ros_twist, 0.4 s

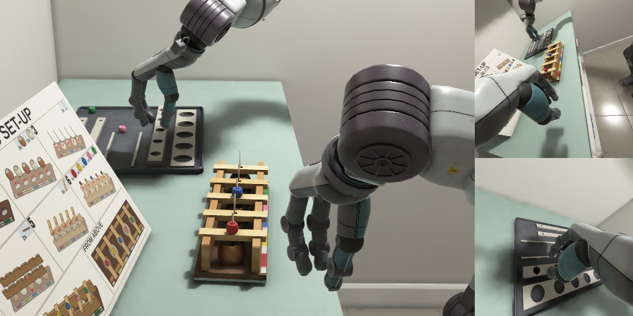R 732 -357 99, 0 0 -100, 70 -72 1, 24, tips 21 36 153, 34 80 155, 9 80 154. L 638 349 141, 0 0 -100, -15 99 0, 20, tips 21 -38 153, 30 -78 155, 6 -78 154. Base. Camera 923 974 559, -25 -89 -38, -96 26 2

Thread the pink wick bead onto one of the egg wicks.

right_twist: {linear: {x: 0.060, y: -0.230, z: -0.045}, angular: {x: 0.01, y: 0.01, z: -0.32}}
right_gripper: {position: 0.024}
right_thumb: {thumb_x: 0.000, thumb_y: 0.000, thumb_z: 0.000}
right_index: {index_x: 0.000, index_y: 0.000, index_z: 0.000}
right_middle: {middle_x: 0.000, middle_y: 0.000, middle_z: 0.000}
left_twist: {linear: {x: 0.000, y: 0.000, z: 0.000}, angular: {x: 0.00, y: 0.00, z: 0.00}}
left_gripper: {position: 0.020}
left_thumb: {thumb_x: 0.000, thumb_y: 0.000, thumb_z: 0.000}
left_index: {index_x: 0.000, index_y: 0.000, index_z: 0.000}
left_middle: {middle_x: 0.000, middle_y: 0.000, middle_z: 0.000}
cmd_vel: {linear: {x: 0.000, y: 0.000}, angular: {z: 0.000}}
